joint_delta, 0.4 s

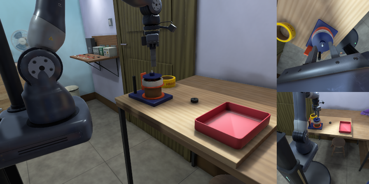R joints -7 27 90 0 63 -145, 484 51 993, 0 0 -100, -47 -88 0, 38. Torso joints 500. Base. Camera 118 -603 1134, 37 86 -34, 90 -42 -8

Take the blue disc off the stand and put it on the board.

R488521534498444515500 B500500500
